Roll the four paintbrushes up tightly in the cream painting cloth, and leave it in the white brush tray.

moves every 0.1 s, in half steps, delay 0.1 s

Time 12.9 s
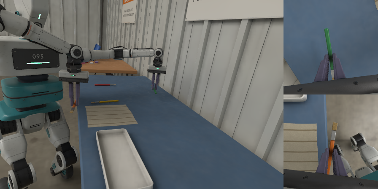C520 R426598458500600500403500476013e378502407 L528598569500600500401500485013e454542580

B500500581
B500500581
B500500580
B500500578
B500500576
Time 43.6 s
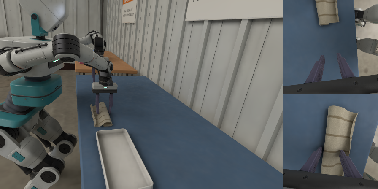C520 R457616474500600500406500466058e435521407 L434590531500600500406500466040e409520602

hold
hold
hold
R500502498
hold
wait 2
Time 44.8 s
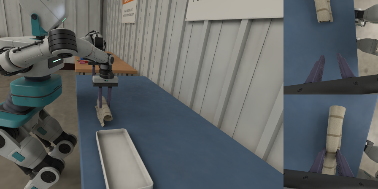C520 R459600471500600500406501466032e431515403 L434590531500600500406500466040e409520602

R534468414e471500439
R542494399e473514435
R546502399e473518441
R546504399e475518449
R548504396e475518455
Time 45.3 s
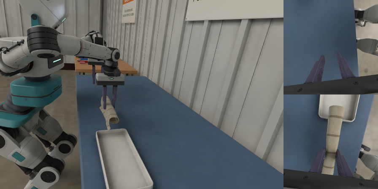C520 R469596448500600501406500466032e425517390 L434590531500600500406500466040e409520602

R548504398e478520461
R546506399e481520466
R546506399e484518474
R546504399e487516480
R546504399498498498500e494516487
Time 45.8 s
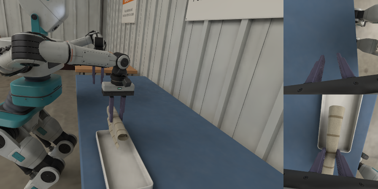C520 R482597420499600501406500466032e420522380 L434590531500600500406500466040e409520602

R546504399e499514492
R546504399e506514499
R545504405
R536502424
R525502446
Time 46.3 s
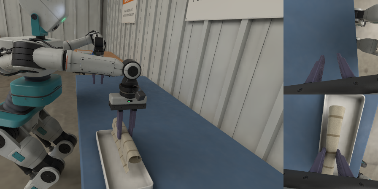C520 R495599391500600501406500465032e421528379 L434590531500600500406500466040e409520602

R514500472
hold
R500498502500500500500
hold
hold
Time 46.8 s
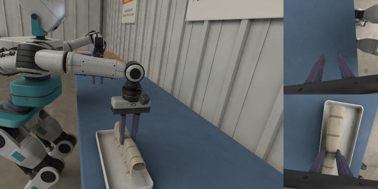C520 R497599387500600500406500465032e422529380 L434590531500600500406500466040e409520602

hold
hold
R500518500
R500536500
R496548499
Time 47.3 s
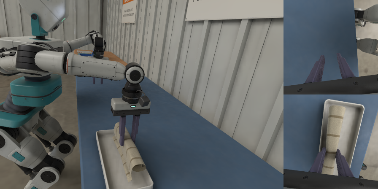C520 R497601387500600500406500465032e422529380 L434590531500600500406500466040e409520602

R493548497
R485538494
R479526493
R475518491
R474516490
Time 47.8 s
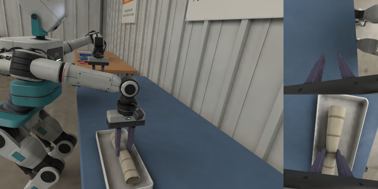C520 R492612386500600500406500465032e419533375 L434590531500600500406500466040e409520602

R477512491
R483510494
R492506497
R496504499500500500520
hold
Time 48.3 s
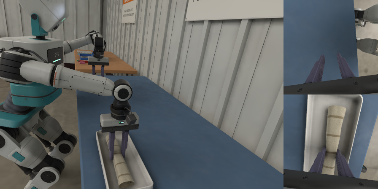C520 R488615384500600500406500465032e415534371 L434590531500600500406500466040e409520602

hold
hold
hold
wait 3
R500478500
R500452500e496476503
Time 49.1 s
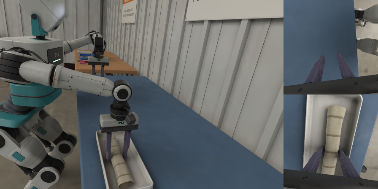C520 R488615384500600500406500465052e415534371 L434590531500600500406500466040e409520602

R500424500
R494406501500500500528
R480400499
R467408497
R467430499
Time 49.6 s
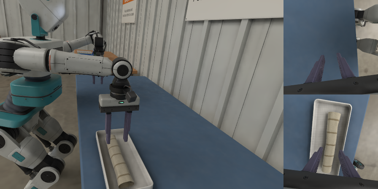C520 R485591384501600500406501465058e410525370 L434590531500600500406500466040e409520602

R476454499
R488478500
R496494501
hold
hold
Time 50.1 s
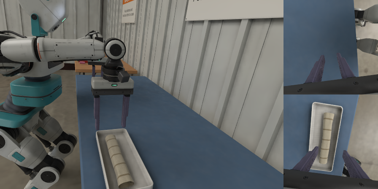C520 R481582384500600500406501465080e407524368 L434590531500600500406500466040e409520602

hold
hold
hold
hold
hold
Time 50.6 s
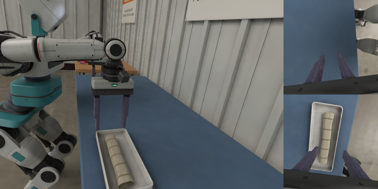C520 R481582384500600500406500465080e407524369 L434590531500600500406500466040e409520602

hold
hold
hold
hold
hold
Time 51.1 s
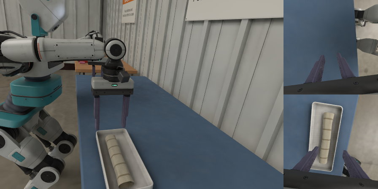C520 R481582384500600500406500465080e407524369 L434590531500600500406500466040e409520602

done
